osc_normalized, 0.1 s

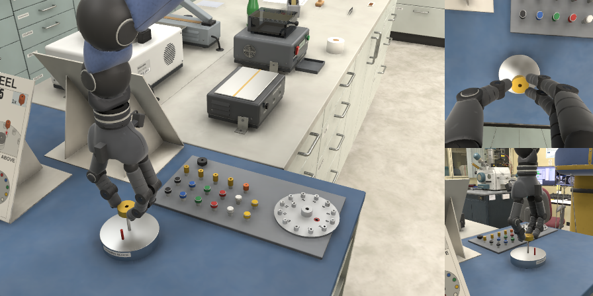R 879 88 97, 0 0 -100, -99 12 0, 26, tips 0 -25 176, 15 23 178, -15 23 178. Base. Camera 490 667 659, 27 -79 -55, -95 -32 0

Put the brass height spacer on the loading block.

[-0.002, 0.005, -0.017, 0.000, 0.000, 0.000, 0.86, 0.000, 0.000, 0.000, 0.000, 0.000, 0.000, 0.000, 0.000, 0.000, 0.000, 0.000, 0.000]
